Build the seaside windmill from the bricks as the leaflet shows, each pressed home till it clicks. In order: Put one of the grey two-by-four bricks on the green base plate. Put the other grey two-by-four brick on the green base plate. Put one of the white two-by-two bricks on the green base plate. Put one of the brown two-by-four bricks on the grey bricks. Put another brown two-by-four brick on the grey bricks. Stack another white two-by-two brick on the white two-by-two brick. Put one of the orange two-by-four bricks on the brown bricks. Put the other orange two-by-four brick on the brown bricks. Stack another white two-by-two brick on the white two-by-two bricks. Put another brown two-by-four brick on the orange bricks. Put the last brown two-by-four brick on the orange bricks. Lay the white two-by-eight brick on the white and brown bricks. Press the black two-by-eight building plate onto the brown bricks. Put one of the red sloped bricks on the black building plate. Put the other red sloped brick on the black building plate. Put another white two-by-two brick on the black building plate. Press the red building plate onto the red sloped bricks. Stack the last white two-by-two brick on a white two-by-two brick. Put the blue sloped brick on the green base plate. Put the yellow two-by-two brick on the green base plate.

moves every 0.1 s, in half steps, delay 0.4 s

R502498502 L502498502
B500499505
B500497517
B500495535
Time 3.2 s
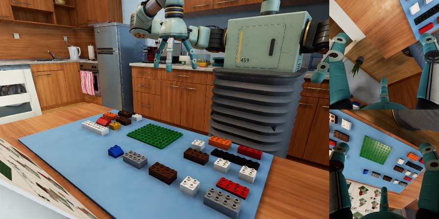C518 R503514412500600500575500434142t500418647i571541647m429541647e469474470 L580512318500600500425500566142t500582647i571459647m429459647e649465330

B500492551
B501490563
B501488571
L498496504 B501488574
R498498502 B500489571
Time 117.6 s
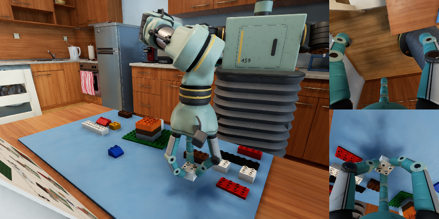C518 R510560336500600500412500547027t500481644i520510645m479511645e487484401 L629512323500600500405500532142t500582647i571459647m429459647e688465360

R477478594500450502500
R477478594500450502500
R477480594500450500500
R477480594500452500500
R475480594500452502500m531487480
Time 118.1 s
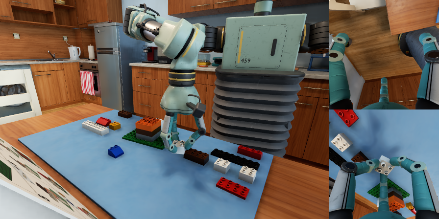C518 R505556355499600498401499513027t500481644i520510645m479511645e473478416 L629512324500600500405500532142t500582647i571459647m429459647e688465360

R477480594500450502500
R477480594500450502500
R477480594502450502500
R477480594500452502500
R477480594500450502500
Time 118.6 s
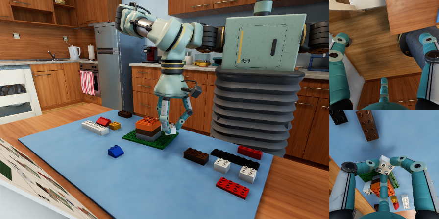C518 R500552374499600497403498478027t500481644i520510645m479511645e463474432 L629512324500600500405500532142t500582647i571459647m429459647e688465360

R477484594500450502500i469487480
R477488592502450502500
R477496588502452502500
R481508578502452502500
R485520564500450502500
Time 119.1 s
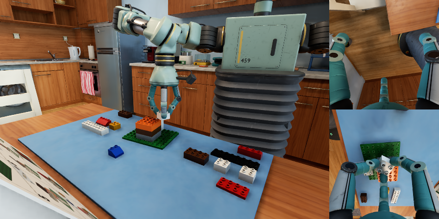C518 R494548393498600496417496444027t500481644i520510645m479511645e456472451 L629512324500600500405500532142t500582647i571459647m429459647e688465360

R492528542500450504500e494530534
R496530522500452504500e496524514
R500522508500466502500
Rt500518491m532487480
hold
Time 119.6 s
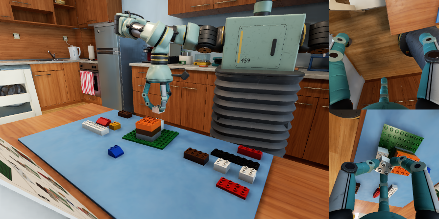C518 R491550407498600496439496421027t500481644i520510645m479511645e453475465 L628512324500600500405500532142t500582647i571459647m429459647e687465360

hold
hold
hold
hold
R500498500
hold
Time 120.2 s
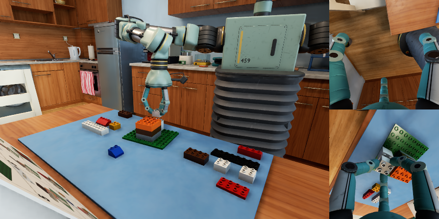C518 R490554409498600495455495411027t500481644i520510645m479511645e452478468 L628512324500600500405500532142t500582647i571459647m429459647e687465360

R502498500
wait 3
R500504498502502500500
R500512498
R500516498t500517491i468487479m533487479
R500514500
R500508500
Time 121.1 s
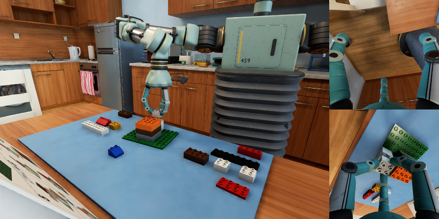C518 R490554408498600496455495411027t500481644i520510645m479511645e452478467 L628512324500600500405500532142t500582647i571459647m429459647e687465360

R500504502
R502502502
hold
R502500502
R502500500
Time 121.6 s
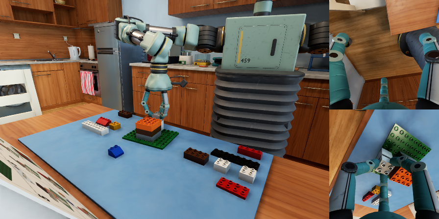C518 R490557408498600496454496411027t500481644i520510645m479511645e452479466 L628512324500600500405500532142t500582647i571459647m429459647e687465360

hold
hold
R500498502t500516492
hold
hold
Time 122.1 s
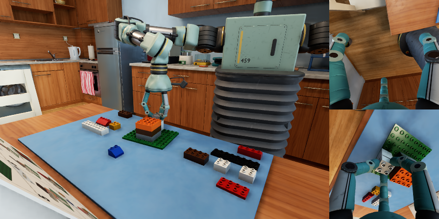C518 R490558408498600496454496411027t500481644i520510645m479511645e452479465 L628512324500600500405500532142t500582647i571459647m429459647e687465360

R500502502
R500504502
R500510502
R500512502
R500516502
R500518502
hold
R500514502m533489480
R500514502t500519489i471485481m529484481
